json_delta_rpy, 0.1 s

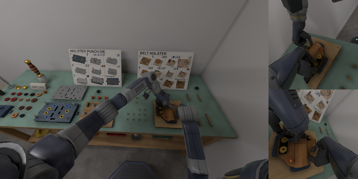R 434 -257 46, 0 0 -100, 85 -53 -1, 4, tips 16 34 123, 17 63 124, 6 43 70, -10 41 61, -22 40 55. L 489 -156 51, 0 0 -100, 42 91 0, 3, tips 14 -35 123, 15 -63 124, 7 -43 70, -10 -40 62, -21 -40 55. Base. Head 3 48. Camera 113 3 640, 67 4 -75, 5 -100 0

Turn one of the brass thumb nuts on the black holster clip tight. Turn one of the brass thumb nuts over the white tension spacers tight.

{"right": {"position": {"x": -0.4, "y": -0.1, "z": 0.2}, "rotation": {"roll": 0.0, "pitch": 0.0, "yaw": 8.1}, "grip": 0.03}, "left": {"position": {"x": -0.3, "y": 0.4, "z": -0.4}, "rotation": {"roll": 0.0, "pitch": -0.1, "yaw": 7.8}}}
